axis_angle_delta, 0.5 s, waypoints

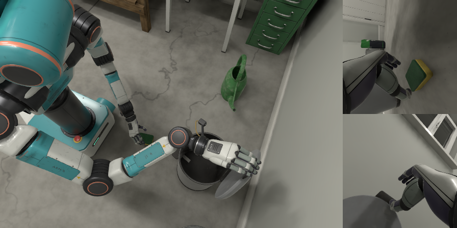R 827 45 652, 87 0 -50, 50 0 87, 62, tips 15 9 122, 21 86 123, 4 86 123, -12 86 120, -28 88 105. L 332 115 74, 63 14 -76, -22 98 0, 77, tips 15 -1 122, 21 -93 122, 4 -94 123, -12 -94 120, -28 -93 103. Camera 673 -177 1307, -18 37 -91, 90 43 0

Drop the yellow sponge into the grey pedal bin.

right position: -4.8 -7.7 2.0; rotation: -0.29 0.90 -0.31 0.1; gripper: 9.3; thumb: 0.0 -1.9 0.0; index: 0.0 1.7 -0.4; middle: 0.0 1.8 0.0; ring: 0.0 1.7 0.0; little: 0.0 1.3 -0.6
left position: 0.8 -0.1 -5.4; rotation: -0.06 0.57 0.82 0.2; gripper: 6.3; thumb: 0.0 -0.8 0.0; index: 0.0 0.9 0.1; middle: 0.0 0.8 0.0; ring: 0.0 0.8 0.0; little: 0.0 0.7 0.3
